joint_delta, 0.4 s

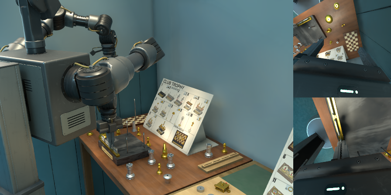R joints 99 -8 -122 118 -57 -7 -36, 345 -14 69, 0 0 -100, 92 -39 0, 2. L joints 124 16 -126 83 -69 35 96, 591 200 311, 0 0 -100, 84 54 0, 110. Torso joints 739. Base. Camera -524 -929 674, 75 60 -30, 61 -79 -4

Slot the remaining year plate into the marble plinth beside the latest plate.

R496500497497501497497498 L500500500499500500499500 B500500500
